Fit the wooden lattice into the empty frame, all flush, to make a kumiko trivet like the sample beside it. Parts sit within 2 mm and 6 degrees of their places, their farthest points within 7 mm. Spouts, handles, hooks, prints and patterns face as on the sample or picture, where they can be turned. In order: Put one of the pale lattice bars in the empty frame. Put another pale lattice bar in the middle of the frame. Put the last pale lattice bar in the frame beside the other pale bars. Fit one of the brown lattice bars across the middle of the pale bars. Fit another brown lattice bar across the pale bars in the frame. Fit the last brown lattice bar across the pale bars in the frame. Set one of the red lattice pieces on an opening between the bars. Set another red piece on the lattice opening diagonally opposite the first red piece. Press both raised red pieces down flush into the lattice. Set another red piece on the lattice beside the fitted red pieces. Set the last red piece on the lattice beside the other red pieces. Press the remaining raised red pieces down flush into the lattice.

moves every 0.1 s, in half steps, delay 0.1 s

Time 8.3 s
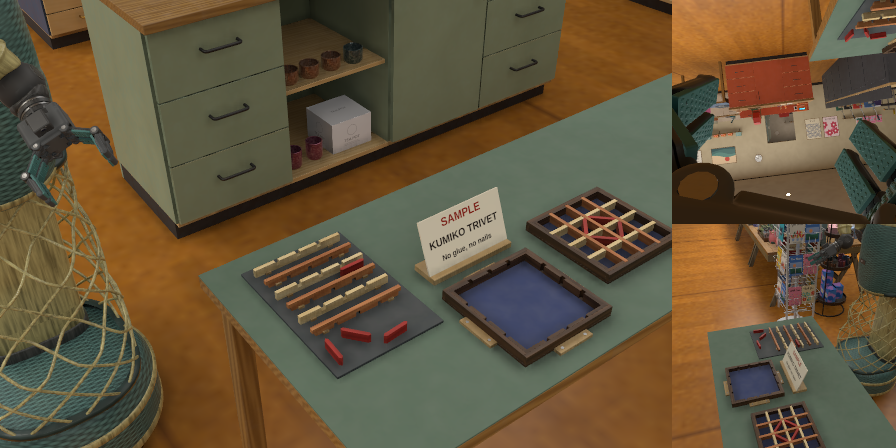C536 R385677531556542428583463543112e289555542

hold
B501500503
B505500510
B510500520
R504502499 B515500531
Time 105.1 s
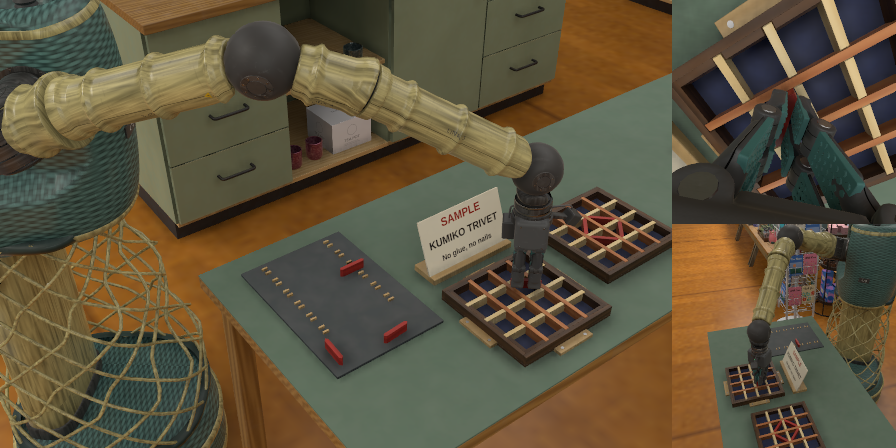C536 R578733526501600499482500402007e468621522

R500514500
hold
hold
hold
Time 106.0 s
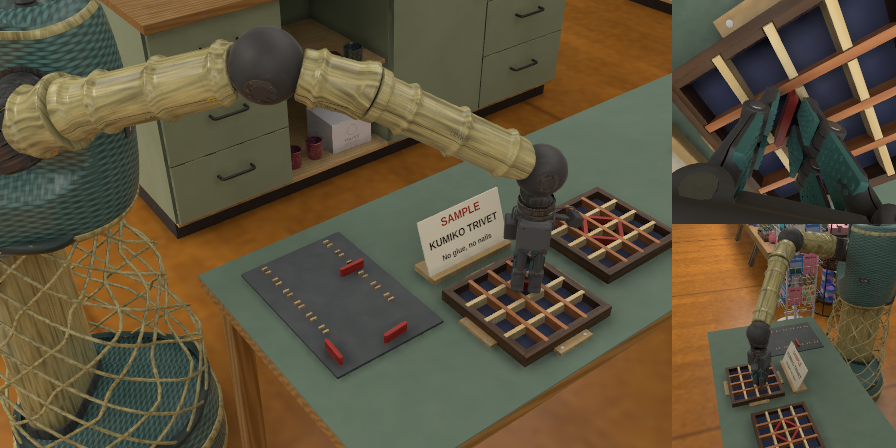C536 R578733526500600500482499402020e469623523

R498498498
R498482500
R498466500498500498500
R491466496493506493500
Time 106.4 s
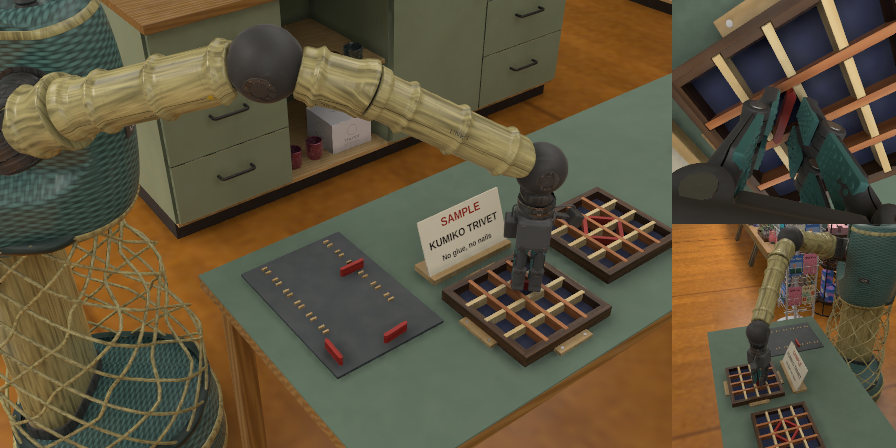C536 R578731526500600499482499402020e469622522

R479474492490510488500
R466476485485514483500
R455474479482518480500
R444476476480520478500
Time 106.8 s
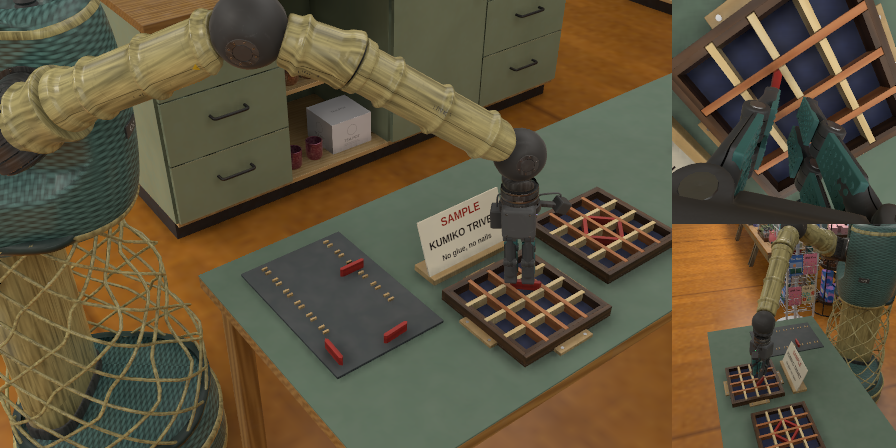C536 R572726523510599490473493404020e464609524

R436478473480520476503e458410559
R427482469482520478500e458418567
R418484463486520481500e460426578
R410488460489520485500e462438576
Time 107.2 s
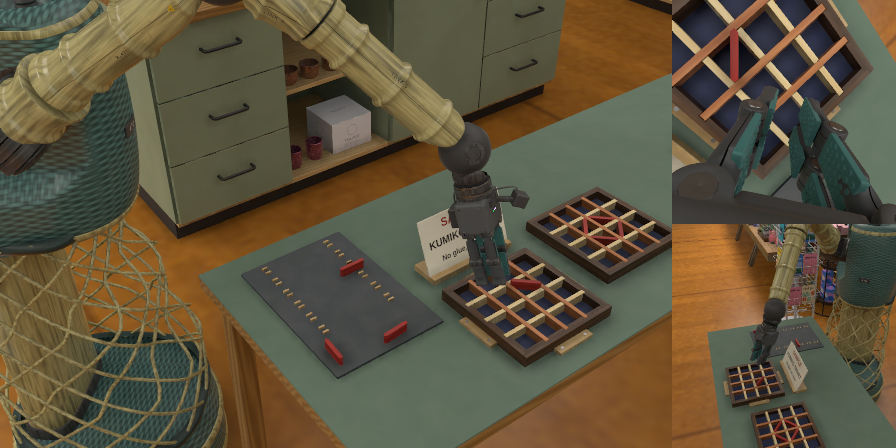C536 R558721516524594474458486410023e454589536

R406490459492522488500
R404494458498522491500
R404498458503520496500
R402502458506520501500
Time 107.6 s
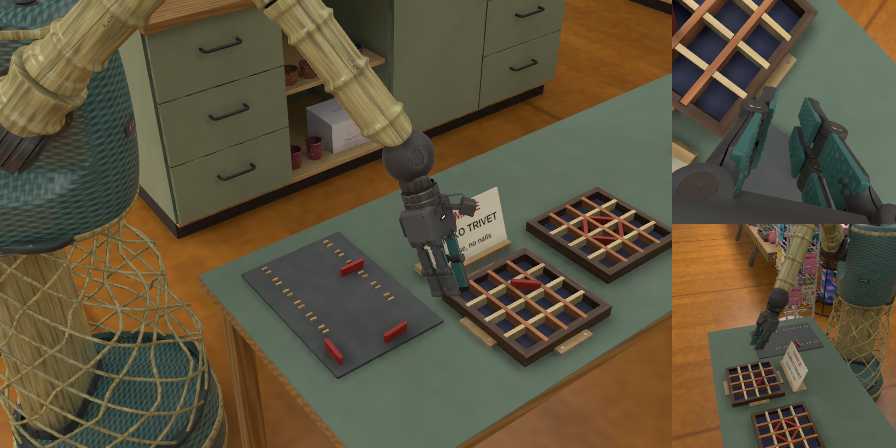C536 R537719507528590467443488419023e446577550

R402506458508520502500
R404510458511522504500
R406512461516522509500
R412516462522522513500e457480389
